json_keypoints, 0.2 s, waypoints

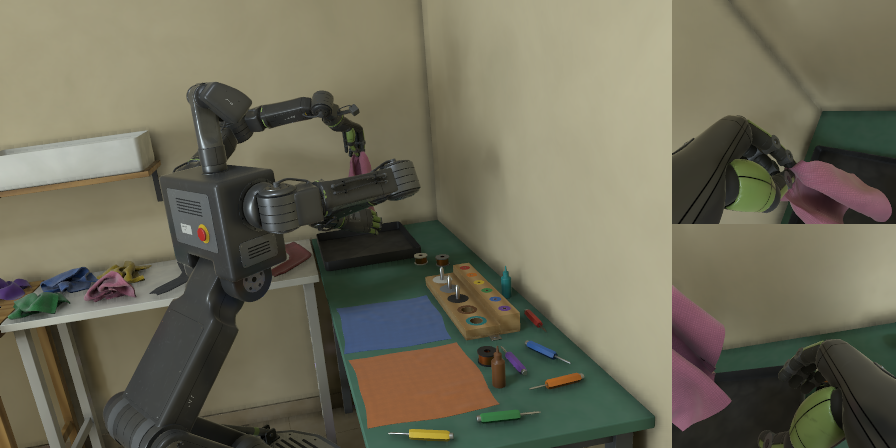R 498 -14 147, 64 52 -57, 67 -73 9, 56, tips 15 12 124, 21 82 125, 4 82 126, -12 83 122, -27 85 110. L 595 73 345, 13 3 -99, -98 -15 -13, 0, tips 17 -50 121, 23 -59 126, 3 -53 126, -13 -49 122, -27 -50 109. Base. Camera -694 -1220 663, 64 71 -29, 71 -69 -12
{"right": {"points": [421.9, -76.4, 215.8, 472.7, 13.6, 144.1, 523.8, -42.0, 150.6], "thumb": [15.1, 11.6, 124.5], "index": [21.0, 82.4, 125.5], "middle": [4.0, 82.2, 125.6], "ring": [-12.5, 82.7, 121.6], "little": [-27.3, 85.0, 109.6]}, "left": {"points": [579.7, 70.2, 464.2, 584.9, 72.0, 343.9, 604.5, 75.0, 346.4], "thumb": [16.8, -50.1, 120.7], "index": [23.5, -58.7, 126.4], "middle": [2.7, -52.8, 125.5], "ring": [-12.7, -48.6, 121.9], "little": [-27.4, -50.3, 109.2]}, "base": [0.0, 0.0, 0.000]}

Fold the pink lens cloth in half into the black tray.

{"right": {"points": [420.0, -70.2, 207.1, 478.4, 18.6, 139.7, 525.8, -40.3, 145.9], "thumb": [15.2, 11.6, 124.5], "index": [21.1, 81.9, 125.5], "middle": [4.0, 82.4, 125.5], "ring": [-12.5, 82.5, 121.6]}, "left": {"points": [577.2, 59.8, 469.9, 582.9, 62.6, 349.7, 602.2, 66.8, 352.4], "thumb": [20.4, -77.7, 103.4], "index": [19.3, -33.5, 114.8], "middle": [4.4, -42.2, 119.8], "ring": [-12.7, -48.5, 121.9], "little": [-27.3, -50.9, 109.2]}, "base": [0.0, -0.1, 0.000]}
